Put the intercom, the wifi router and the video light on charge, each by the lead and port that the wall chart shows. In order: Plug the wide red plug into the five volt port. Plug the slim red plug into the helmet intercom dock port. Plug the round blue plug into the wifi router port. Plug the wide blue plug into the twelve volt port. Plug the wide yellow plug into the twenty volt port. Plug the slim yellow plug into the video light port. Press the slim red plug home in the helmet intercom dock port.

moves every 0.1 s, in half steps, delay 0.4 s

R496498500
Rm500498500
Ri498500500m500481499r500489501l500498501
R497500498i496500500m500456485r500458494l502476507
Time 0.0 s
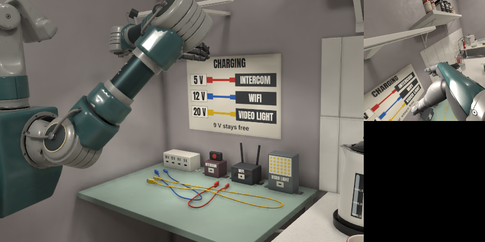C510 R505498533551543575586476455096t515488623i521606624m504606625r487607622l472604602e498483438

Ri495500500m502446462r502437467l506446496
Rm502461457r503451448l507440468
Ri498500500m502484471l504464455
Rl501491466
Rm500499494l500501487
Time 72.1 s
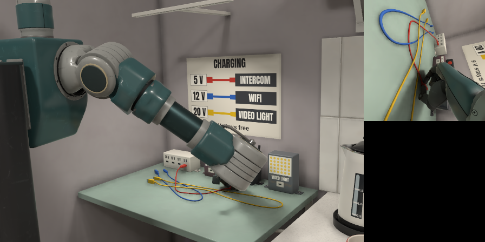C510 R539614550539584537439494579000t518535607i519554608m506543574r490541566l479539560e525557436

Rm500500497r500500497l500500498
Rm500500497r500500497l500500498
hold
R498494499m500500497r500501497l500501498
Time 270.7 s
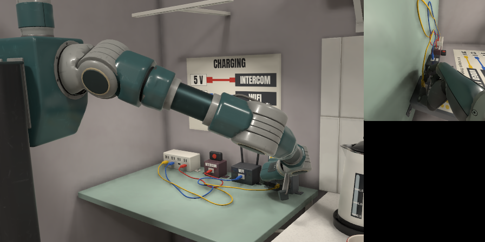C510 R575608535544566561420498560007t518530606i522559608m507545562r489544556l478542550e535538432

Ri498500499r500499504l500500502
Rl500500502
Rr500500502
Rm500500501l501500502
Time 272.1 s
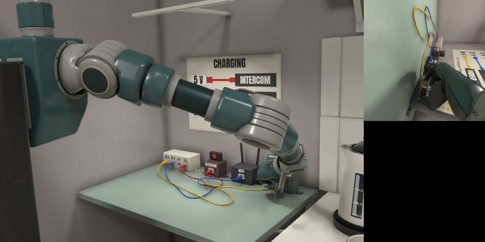C510 R572606531545568558422498562010t518529606i518565608m506543574r490540566l479539560e536535427

hold
Rt500499501i500501502
Rt500493509i498509511
Rt501481517i497524517
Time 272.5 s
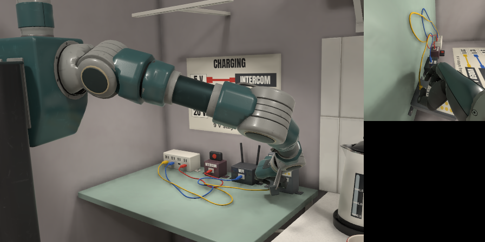C510 R570605529545570555424498565010t518529606i518565608m506543574r490540566l479539560e537531425

Rt499468516i498532513
Rt498470507i500525504
Rt497479499i501513498
Ri500505498
hold
Rt500498500
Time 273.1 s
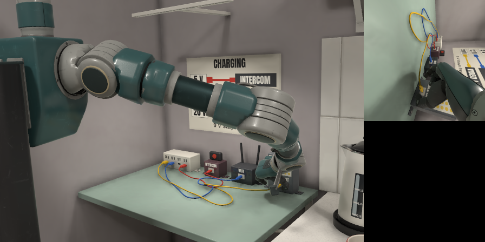C510 R570605529545570555424498565043t518509624i514591626m506543574r490540566l479539560e537531425

hold
hold
hold
Rt500501500i500501500
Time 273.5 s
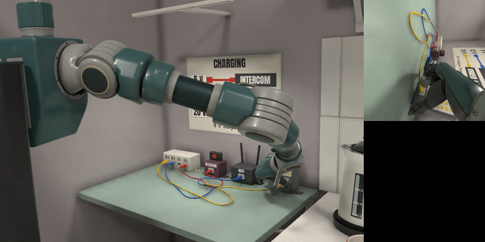C510 R570605529545570555424498565069t515488623i515601625m506543574r490540566l479539560e537531425

Rt500506501i500495500
Rt500511501i500490500
Rt500515501i500489500
Rt500514501i500489500
Rt500513500i500488500
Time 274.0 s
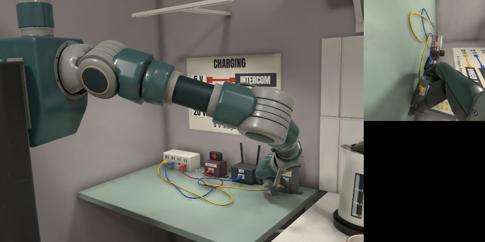C510 R570605529545570555424498565068t515489623i515601625m506543574r490540566l479539560e537531425

Rt500512500i500489500
Rt500511500i500489500
Rt500510500i500495500
Rt500509500i500494500
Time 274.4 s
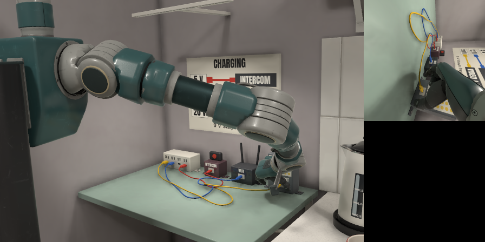C510 R570605529545570555424498565044t515506625i515586626m506543574r490540566l479539560e537531425

Rt500501499i501494499
Rt501511497i502482496m500500498r500500498l500500498
Rt500499500i500499500m500501500r501500500l500499500
Rt500509499i500494499m500500499r500500499l500500499
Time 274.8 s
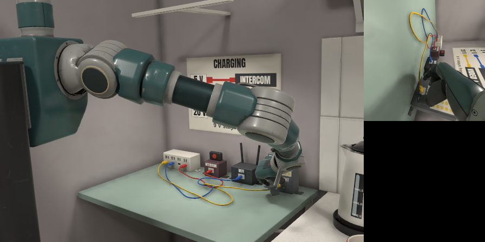C510 R570605529545570555424498565025t515519625i515575626m506543574r490540566l479539560e537531425

Rt499498501i498507501m500500501r500500501l500500501
Ri499504501
hold
hold
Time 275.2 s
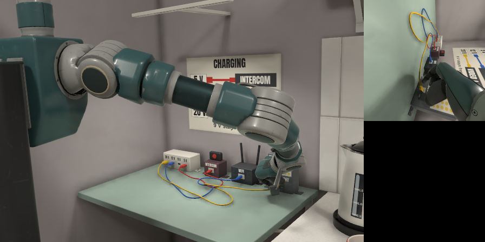C510 R570605529545570555424498565015t516525624i516565624m506543573r490540566l479539559e537531425

R496496500
hold
R498496499
hold
hold
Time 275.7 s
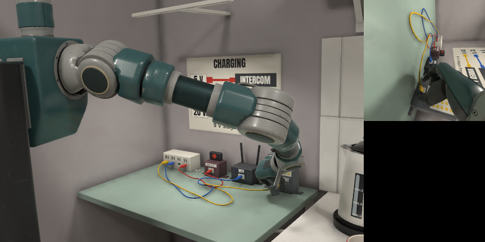C510 R570605529545570555424498565017t515524624i515569625m506543574r490540566l478539559e537531425

hold
hold
hold
hold
hold
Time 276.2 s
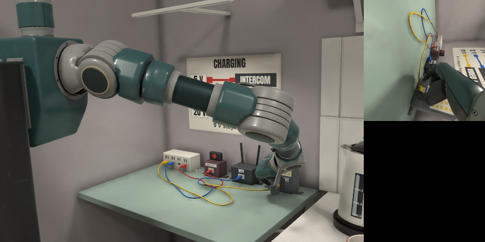C510 R570605529545570555424498565017t515524624i515569625m506543574r490540566l478539559e537530425

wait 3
R499498502
R501502505
R503506506
R501506505
hold
R497498501
hold
hold
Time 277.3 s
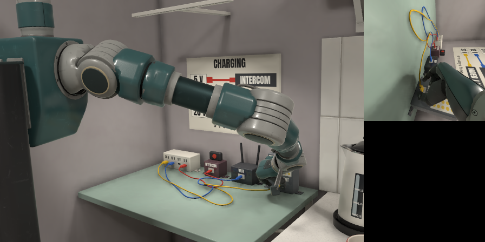C510 R571606530545570555424498565017t515524624i515569625m506543574r490540566l478539559e537532426

hold
R498498499499500497500
R498500499498500496500
R497498501498500496500
hold
R497498498
hold
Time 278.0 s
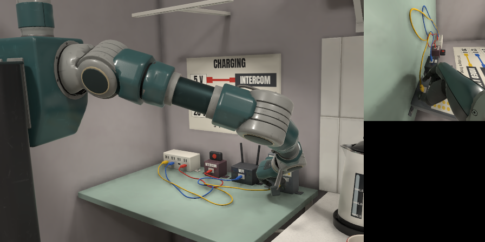C510 R572606530545570555424498565017t515524624i515569625m506543574r490540566l478539559e537532427

hold
hold
Rt500502500i500497500
Rt500505500i500495500
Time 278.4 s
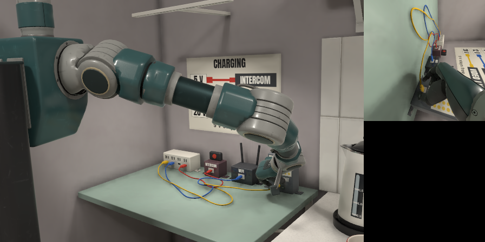C510 R572606531546570554424500565017t515524624i515569625m506543574r490540566l478539559e537532427

Ri500495500
Rt500504500i500494500
Rt500503500i500494500
Rt500503500i500494500
Rt500503500i501494500
Rt500503500i501494500
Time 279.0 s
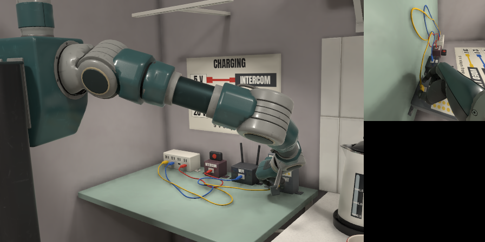C510 R572606530546570554424500565011t515528624i515565626m506543574r490540566l478539559e537532427

Rt500504500i501494499
Rt500502499
Rt501509497i502490496m500500498r500500498l501500499
Rt502515495i503485494m500500497r500500497l501500497
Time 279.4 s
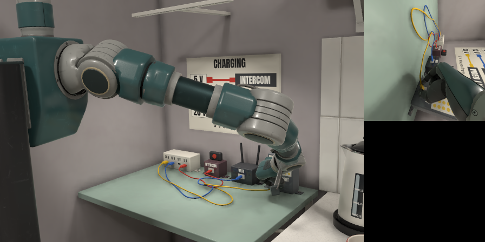C510 R572606530546570554424500565004t515532624i516558626m506543574r490540566l478539559e537532427

Rt502517494i503484493m500500497r500500497
Rt502517494i502484493m500500497r500500497l501500497
Rm500500497r500500497
Rt502516495i501483493m500500497r500500497l501501498
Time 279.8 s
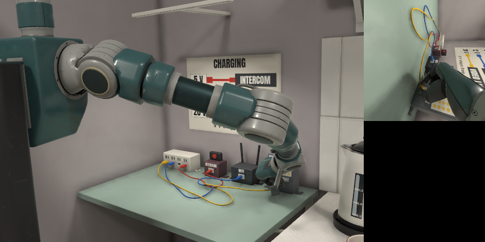C510 R571606530546570554424500565002t515532624i516556626m506543573r490540566l479539559e537532427

Rm500500497r500500497l500500498
hold
Rt503521493i504479491m500500497r500501497l500501498
R500496500t504528488i506472486
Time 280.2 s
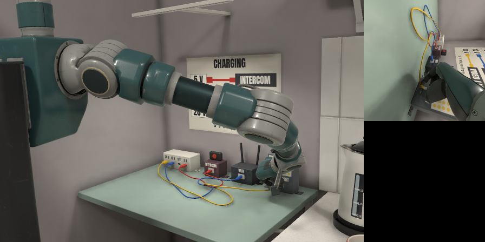C510 R572606531546570554424500565001t515534624i517555625m506543569r490540562l479539555e537532427

R501496503t504529487i506471485m500501497
R503496506t504530487i506470484r499501499l500501499
R507496509
R508496510
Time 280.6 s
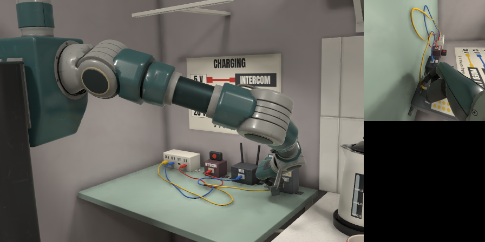C510 R571606530546570554424500565001t515534624i516555626m506544565r490540558l479540553e537532427

R510496511501500498500r500501499l500501499
hold
hold
R508498510
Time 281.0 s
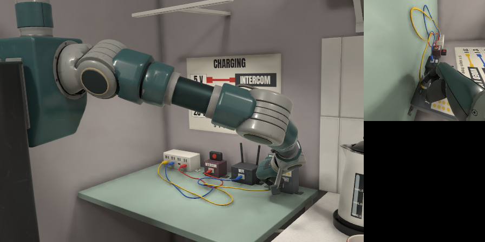C510 R572606531546571554424500565001t516534624i517555625m506545563r490541557l479541552e537532428

R511496513
R511496516
R513496517
R507498511
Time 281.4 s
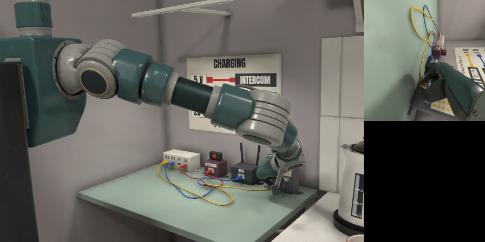C510 R572606531546571554424500565001t517534624i517555626m506545563r490542556l478542551e537532428

hold
R504496505
R504498505
hold
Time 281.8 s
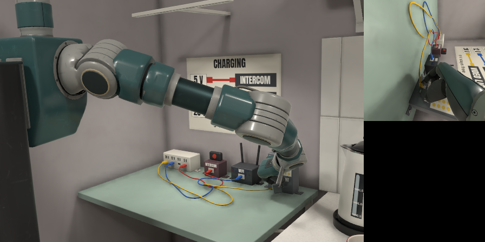C510 R573606533546570554424500565001t517534624i517555625m506545563r490542556l478542551e537533430

hold
hold
R502498501
R500498500
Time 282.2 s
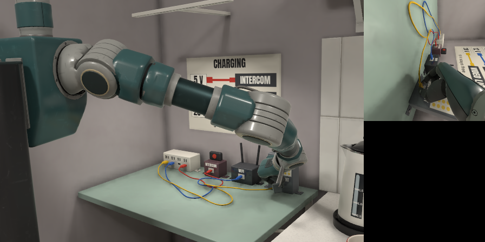C510 R573606533546570554424500565001t517534624i517555625m506545563r490542556l478542551e537533430

R499498497
R498498496
Rt501530487r500501499
hold
hold
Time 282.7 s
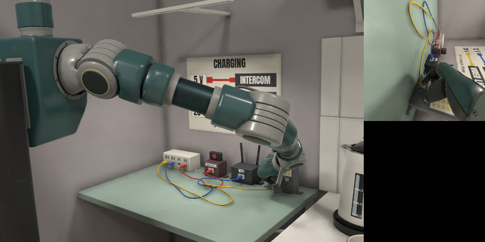C510 R573606533546570554424500565001t517534624i517555625m506545563r490542556l478542551e537533430

Rt501516495i503484494
Rt501500500i500499500
Rt500499500i499501500
R497498498t500498499i499501499
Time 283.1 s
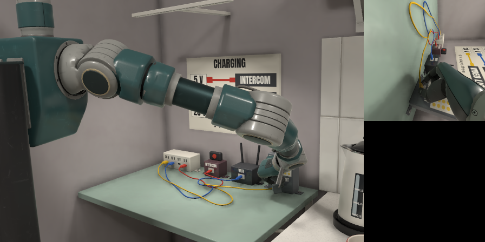C510 R573606533546570554424500565001t515534624i516555626m506545563r490543556l478542551e537533429

Rt500498499i500501499
Rt500498500i500502500
Rt500495501i499508500m500500502r500499502l500498503
Rt499497501i498508500m500499507r500498506l500499503
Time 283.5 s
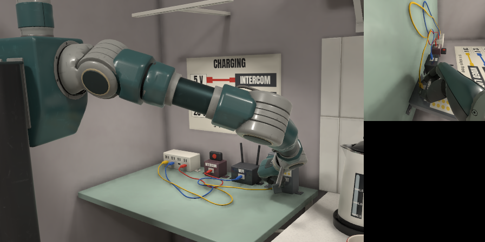C510 R573606533546570554424500565004t516532624i516557626m506545563r490543556l478542551e537533429

Ri499505499m500500505r500499504l501498506
Ri499501500m500500503r500497504l501499503
Rm500500502r500498504l500500502
Rm500500502l500500502
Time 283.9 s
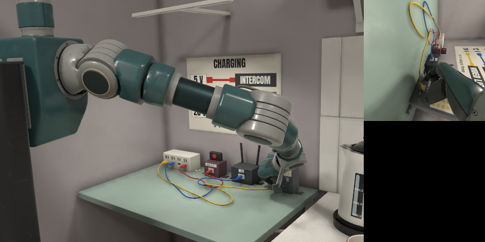C510 R574606532547570554424500565010t516529624i516563626m506544565r490542557l478541552e537533429

Rm500500502
Rm500500502r500501502l500500502
R493498496m500500502
R488498488m500500502l500500501
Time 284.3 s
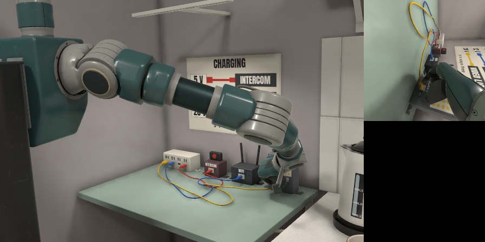C510 R573606532547570554424500565012t515528624i515566626m506544570r490539563l478540556e537533429

R484498484m500500502r500500501
R483498481m500500502
R488498486l501499501
hold
R495500497
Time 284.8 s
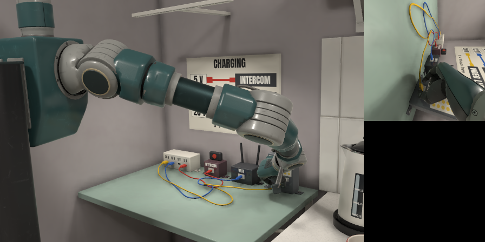C510 R573606532546570554424500565012t515528624i515566626m506543572r490540565l478540559e537532428

hold
hold
R495498497500496500500
R494500494500492500500
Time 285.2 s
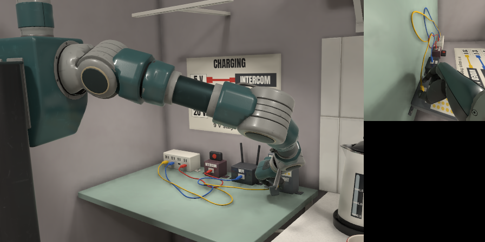C510 R571606529547570554424500565012t515528624i515566626m506543574r490540566l479539560e537531425

R494500494
hold
hold
hold
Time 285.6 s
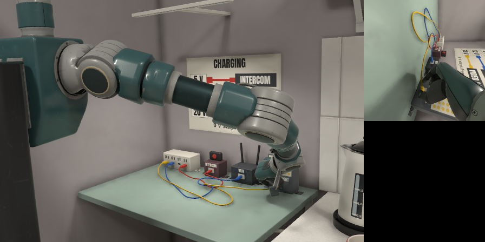C510 R570606529546570555423500564012t515528624i515566626m506543574r490540566l479539560e537531425

Rt500505500i501494500
hold
Rt500505500i501493500
Rt500505500i501494500
Rt500505500i501494500
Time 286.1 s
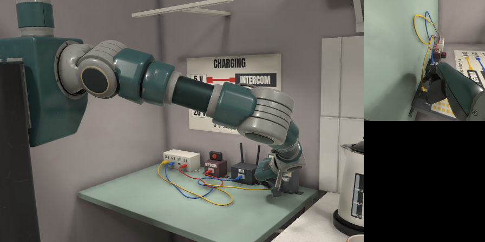C510 R570606528544570556422500562012t515528624i515566626m506543574r490540566l479539560e537531425

Rt500505500i501493500
Rt500505500
Rt500503499i500495499
Rt500511496i501488496m500500498r500501498l500500498
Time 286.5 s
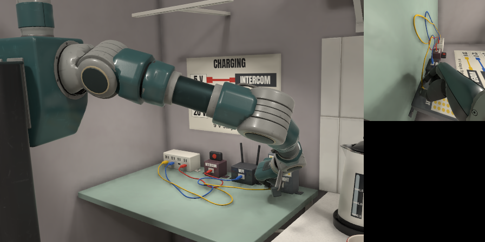C510 R570606528544570556422500562000t515535625i516557626m506543574r490540566l479539560e537531425

Rt501518494i503481493m500500497r500500497
Rt502520493i504480492m500500497r500500497l501500497
Rm500500497r500500497
Rm500500497r500500497l501501497
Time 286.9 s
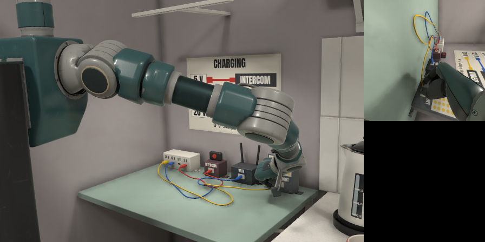C510 R570606528544570556422500562000t515537625i516554626m506543574r490540566l479539560e537531425

Rm500500497r500500497
Rm500500497r500500497l500500498
Rt502523491i504478490m500500497r500500497l500500498
R499498502t503529487i506472486m500500497l500500498
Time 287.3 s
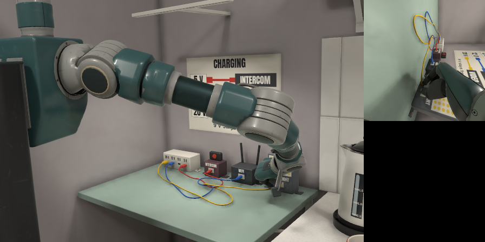C510 R570606528544570556422500562000t515537625i516552626m506544570r490540562l479539556e537531425

R502498504t503530486i506471485m500500497r500501498l500501498
R503498506m500501498
R507496509m500501498r499501499l500501499
R509496512m500501499r499501499l500501499
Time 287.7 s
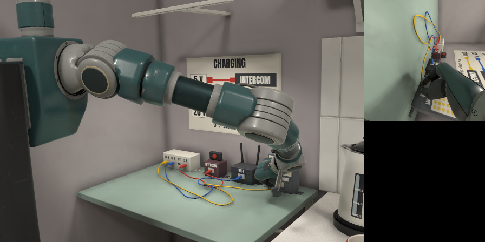C510 R570606528544570556422500562000t515538625i517552626m506544566r491540559l479540553e537531425

R511496513
R511498513
R512496514r500502499
hold
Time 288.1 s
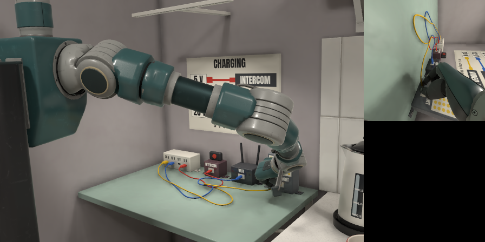C510 R570606529544570556422500562000t516538625i517552626m506545563r490541557l479541552e537532426

hold
hold
R506498506
R502498501
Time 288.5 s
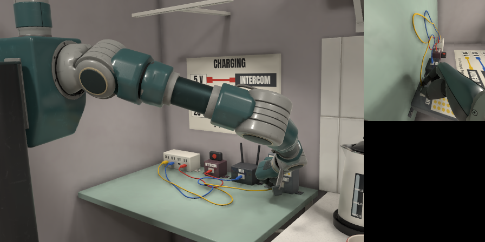C510 R570606529544571556421500562000t516538624i517552626m506545563r490542556l478541551e537532427

R498500496
R494500494
R494500494
Rt502526489i505473487
Rt501518493i504481492l500501500
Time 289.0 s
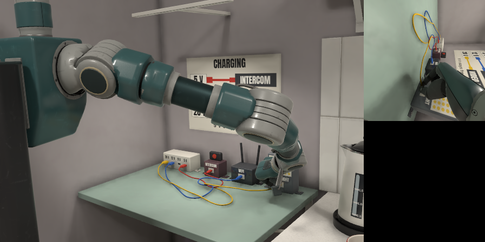C510 R570606529544570556422500562000t516539624i517552626m506545563r490543556l478541551e537532427

Rt501514495i503485494
Rt501516494i503483493
Rt501518493i503481492
Rt501520492i502479490
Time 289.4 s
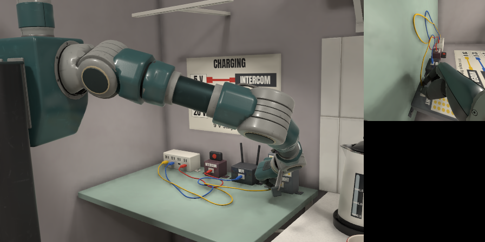C510 R570606529545570556422500562000t516538625i516552626m506545563r490543556l478541551e537531425

Rt501523491i501476489
Rt502525489i504473487
Rt504528487i506471485
Rt504529486i506470484
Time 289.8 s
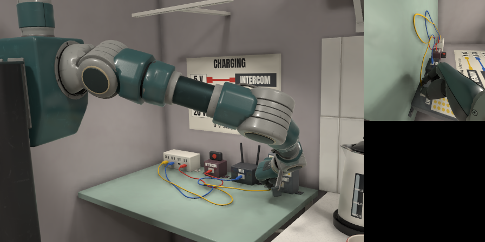C510 R570606529545570556422500562000t516538625i519553626m506545563r490543556l478542551e537531425

hold
Rt503521491i504479490m500500501r500500501l501499501
Rt501495499i500507500m500499505r500499502l501498504
Rt500472501i498529501m500499509r500498505l501498507
Rt501467501i499533500m500500507r500498508l500499504
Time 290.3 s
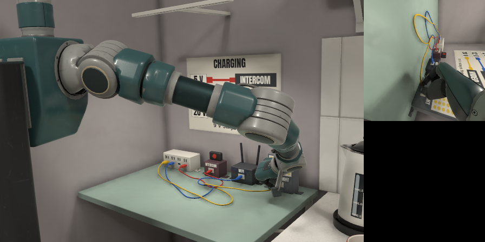C510 R570606529545570556422500562000t515539624i517552626m506545563r490543556l478542551e537531425

Rt500471500i499529499m500500505
Rt500486499m500500504r500499505l500500502
Rt500495499i500506499r500500502
Rm500500501r500500501
hold
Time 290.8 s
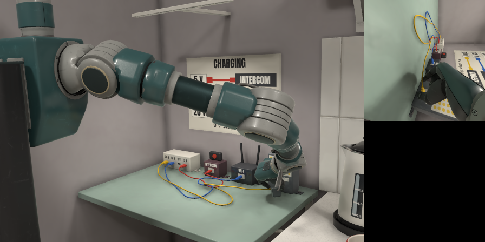C510 R570606528544570556422500562029t515516626i515576627m506544571r490541561l479540557e537531425

Rl500499501
hold
hold
R497484498
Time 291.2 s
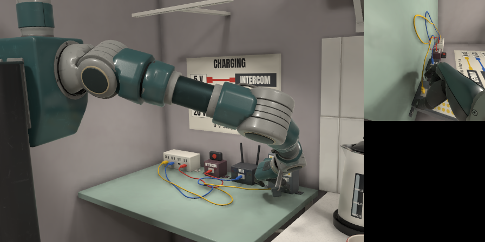C510 R570606528544570556422500562050t515503624i515591625m506544574r490540566l478539559e537531425

R495468497l501500500
R485448489
R470438476
R451430462500502500500
R433426456500506500500
R416432458500512500500
R408444462500516500500
